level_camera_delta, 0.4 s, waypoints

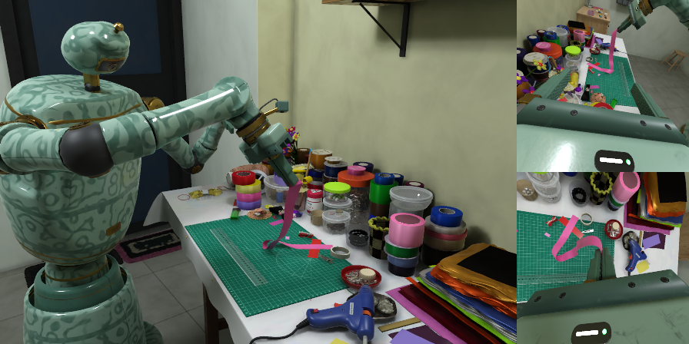R 68 275 835, 58 82 0, 57 -40 -72, 2. L -28 245 1269, 36 29 -89, -93 2 -36, 110. Camera 1252, 0 29 96, 100 0 0

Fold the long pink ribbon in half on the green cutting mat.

R505416486485472491498 L500500500500500500500
